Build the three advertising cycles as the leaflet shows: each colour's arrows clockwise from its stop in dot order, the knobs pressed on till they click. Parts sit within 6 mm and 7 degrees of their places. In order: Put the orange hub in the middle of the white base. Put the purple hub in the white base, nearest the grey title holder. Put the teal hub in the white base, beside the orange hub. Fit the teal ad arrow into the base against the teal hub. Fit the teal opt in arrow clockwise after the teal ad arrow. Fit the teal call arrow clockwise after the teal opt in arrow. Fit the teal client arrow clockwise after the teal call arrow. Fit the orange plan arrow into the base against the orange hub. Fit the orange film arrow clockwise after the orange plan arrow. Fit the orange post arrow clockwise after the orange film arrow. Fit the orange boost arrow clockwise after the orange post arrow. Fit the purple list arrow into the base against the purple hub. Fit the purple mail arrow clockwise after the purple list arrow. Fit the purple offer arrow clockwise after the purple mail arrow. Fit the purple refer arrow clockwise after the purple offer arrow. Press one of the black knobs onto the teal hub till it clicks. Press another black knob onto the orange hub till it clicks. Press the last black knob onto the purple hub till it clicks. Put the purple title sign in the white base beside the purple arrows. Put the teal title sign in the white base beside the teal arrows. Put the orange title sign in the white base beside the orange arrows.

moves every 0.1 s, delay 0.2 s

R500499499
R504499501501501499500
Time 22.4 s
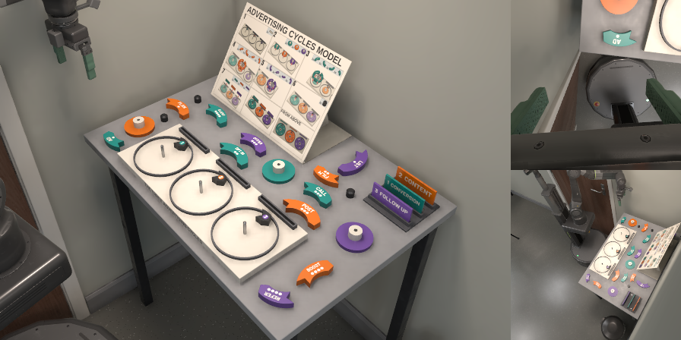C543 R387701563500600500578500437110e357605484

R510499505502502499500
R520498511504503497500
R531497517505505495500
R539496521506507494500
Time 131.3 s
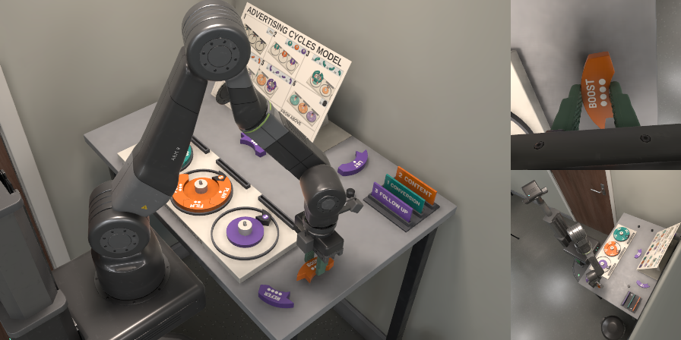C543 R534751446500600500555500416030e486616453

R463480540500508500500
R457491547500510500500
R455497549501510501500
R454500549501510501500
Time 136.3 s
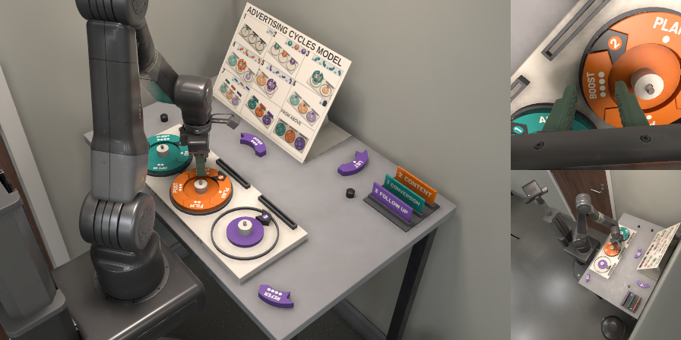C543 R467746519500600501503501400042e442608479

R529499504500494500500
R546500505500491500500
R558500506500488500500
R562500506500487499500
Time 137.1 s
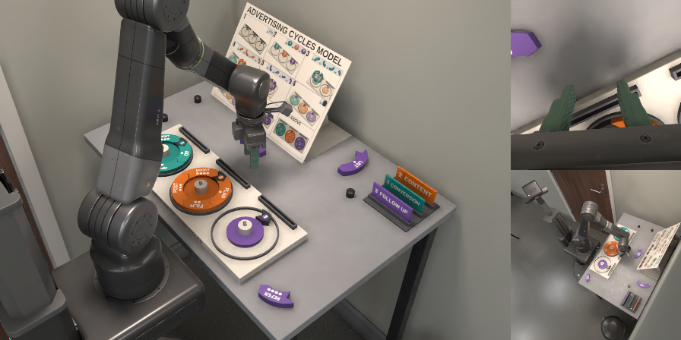C543 R502744524499600501529501404046e457613483

R563500505500487499500
R563499506500487499500
R563499508500486499500
R562499509500486499500
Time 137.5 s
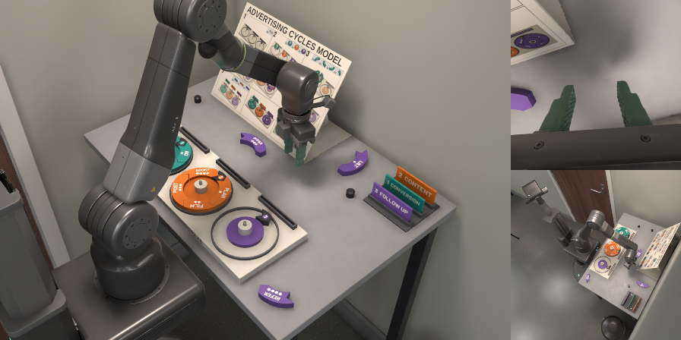C543 R529744526499600500547500412046e472620488

R561500510500487499500
R559500511500487500500
R550502510500489500500
R535506507500493499500
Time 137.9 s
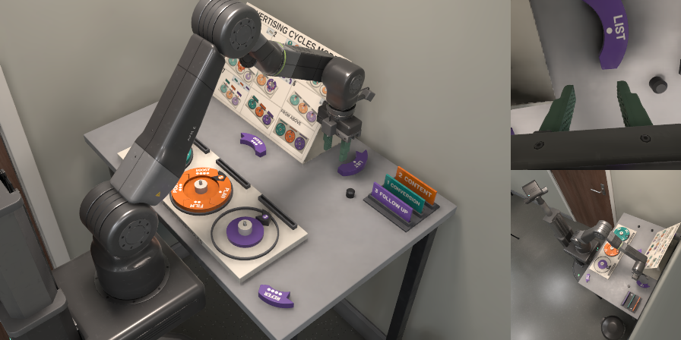C543 R556744530500600500564500423046e488631492

R519506504500496499500
R507503502501498499500
hold
hold
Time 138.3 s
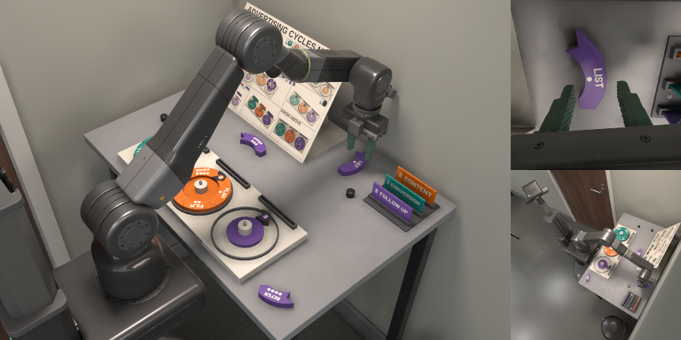C543 R570746533499600500571500430046e498641496

hold
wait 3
R499498500
hold
R499499500
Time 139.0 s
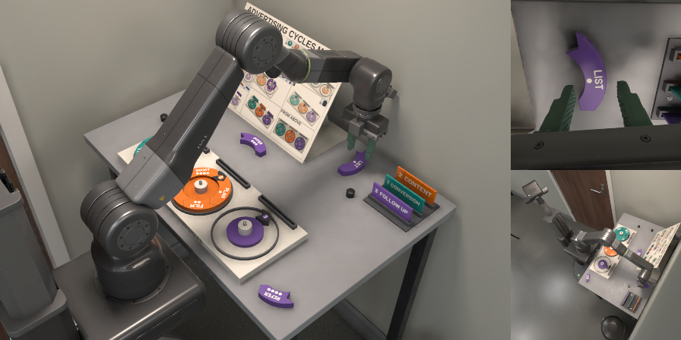C543 R570746533500600500571500430046e498641496

hold
R499501499
R499506499
R499511499
R499516500
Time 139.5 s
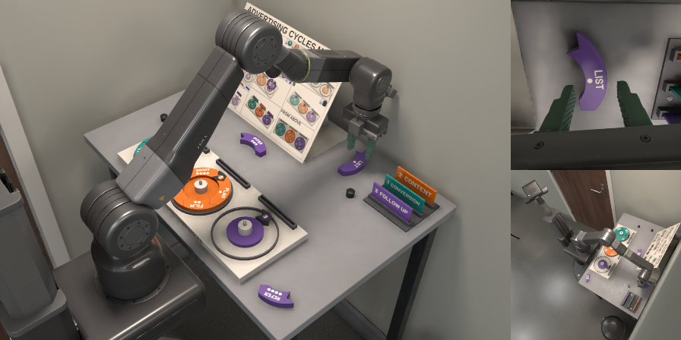C543 R570746533500600500571500430046e498641496

R499519500
R499517500
R499512499
R499507499
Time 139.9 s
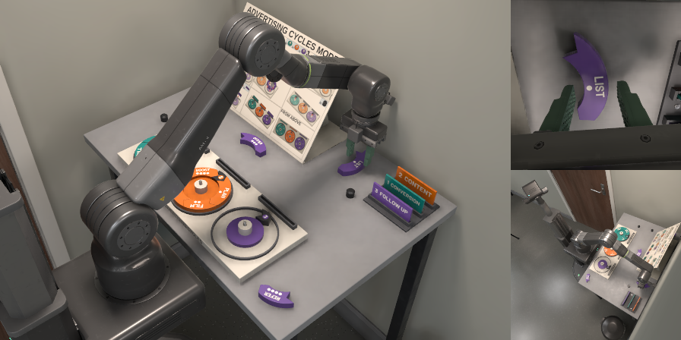C543 R570753534500600500571500430046e500644497

hold
hold
R499500499500500500460
R499500499500500500460
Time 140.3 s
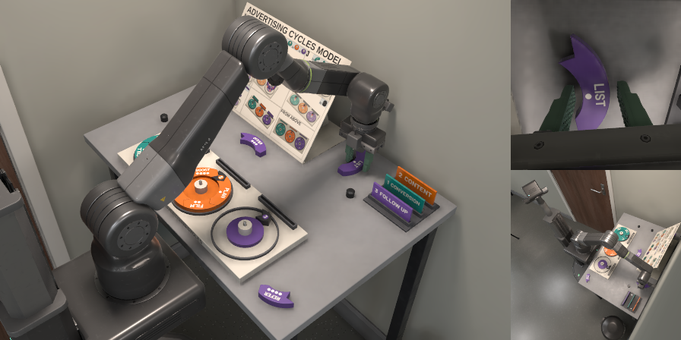C543 R569757533500600500571500430046e501646498

R499500500500500500460
R499499500500500500466
hold
hold
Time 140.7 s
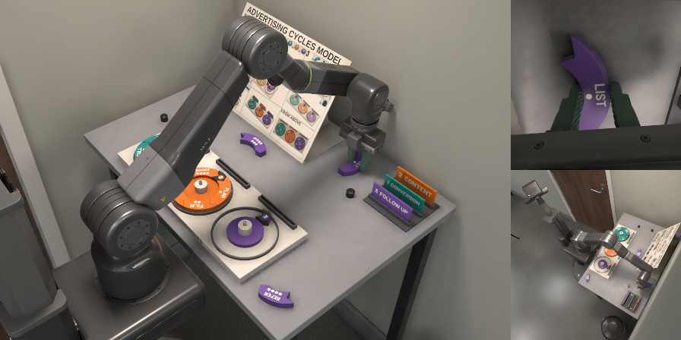C543 R569757533500600500571500430030e501646498

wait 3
R500489499
R499479498
R493470493500499500500
R486468485500497500500
R476478473500496500500
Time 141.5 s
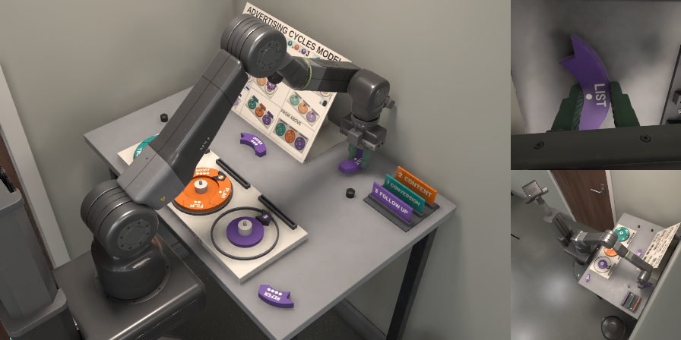C543 R569753533500600500571500430030e500644497

R467492462500495500500
R461499456500494500500
R460499454500494500500
R459499454499494500500
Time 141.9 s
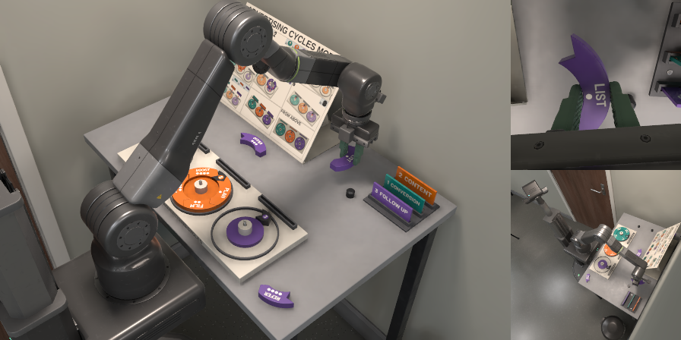C543 R560745523500600501575500434030e492632489

R459499455499494501500
R459499455499494501500
R460499454500494500500
R460499454500493500500
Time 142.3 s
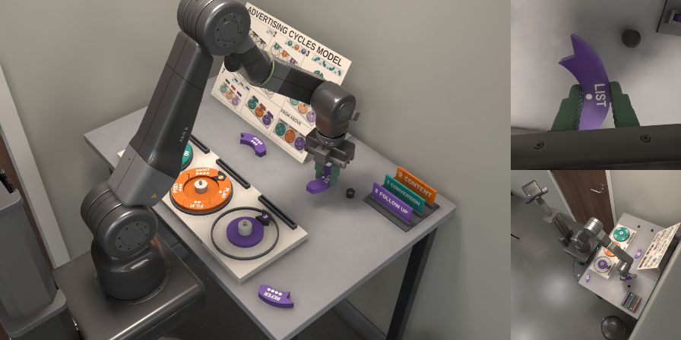C543 R543744503500600500581500441030e482620479

R459499455500494500500
R460500456499494501500
R461499457499494501500
R467499462500495500500
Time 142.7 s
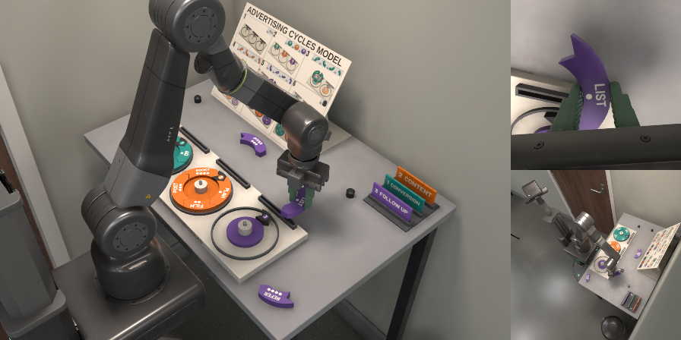C543 R526744484500600501586500449030e472612468

R473500469500496500500
R481501479499497500500
R488501488
R494501495
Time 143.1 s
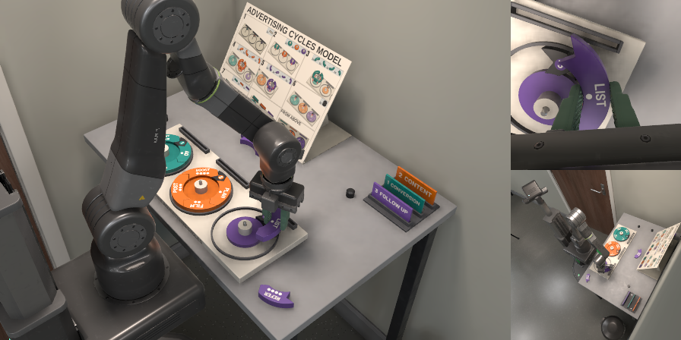C543 R512744468500600501590501456030e463607459

hold
hold
hold
hold
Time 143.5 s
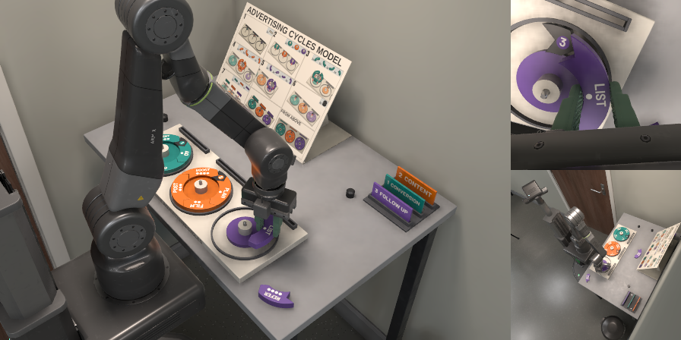C543 R509745465500600500590500457030e462607458

R499501499500501500500
R499503498500502500500
R499506498
R500509499
R500509500
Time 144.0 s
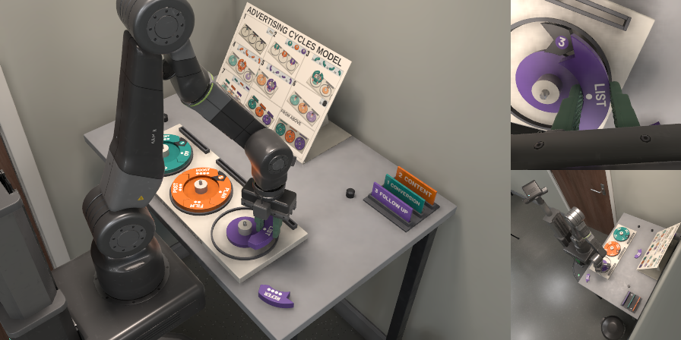C543 R509746464500600500590500456030e463607458

R500507500
R499504501500499500500
R499503502500498500500
R500504502500496500500
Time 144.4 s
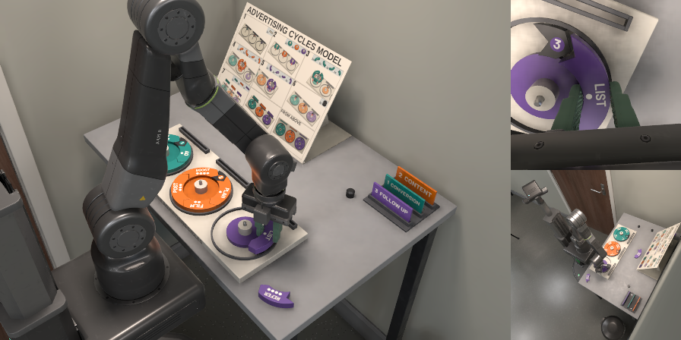C543 R509749464500600500589500455030e466608460

R501505502501495500500
R501503502501496500500
hold
hold
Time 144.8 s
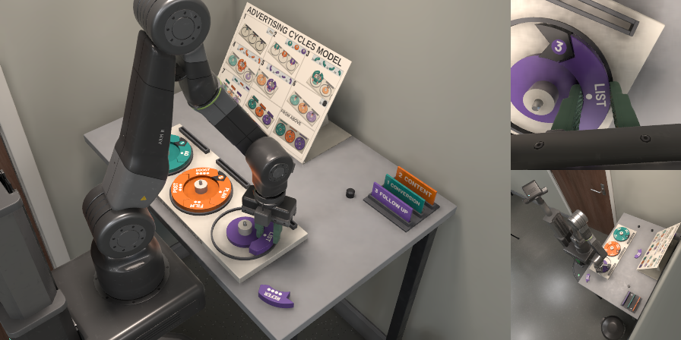C543 R509751465500600500592501460030e469609461

R499500500500500500512
hold
hold
hold
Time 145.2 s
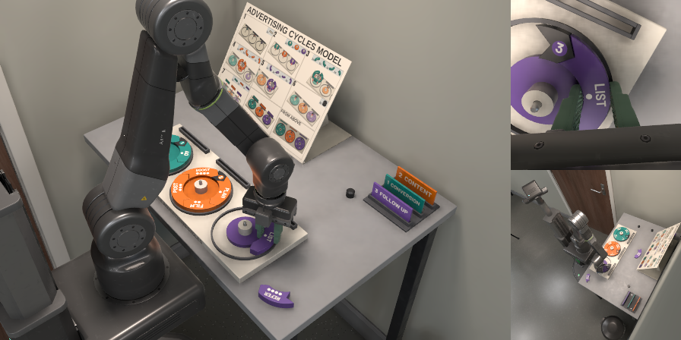C543 R509751465499600501592501461032e469610462

R499498500
R499490500
R499479501
R496467508500501499500
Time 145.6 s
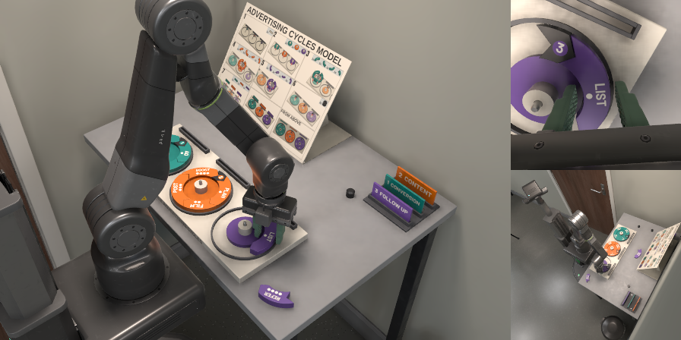C543 R509751465499600501592501461042e469609462

R492460519501502499500
R485467535502503499500
R480480548503504499460
R478492556504504499460
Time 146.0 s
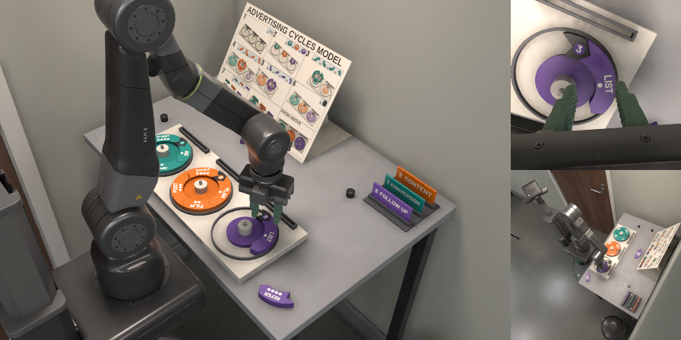C543 R507737471501600502591500460042e455605456

R477497559504505499460
R477500560504505499500
R477501560505505498477
R477501560505504498500
